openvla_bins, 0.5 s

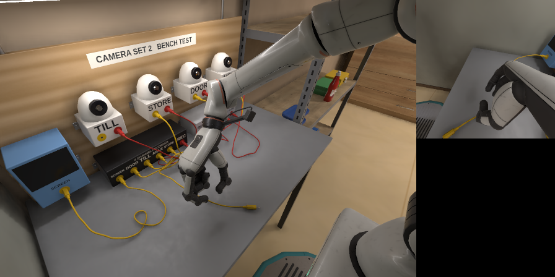R 13 166 552, 28 91 30, -81 40 -43, 14, tips 24 41 155, 25 92 156, 9 61 105, -14 57 94, -30 55 85. Base. Camera 1344, 0 -78 -63

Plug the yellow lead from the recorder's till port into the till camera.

175 127 152 123 68 88 26 128 128 128 128 128 128 128 128 128 128 128 128 128 128 128 128 128 128
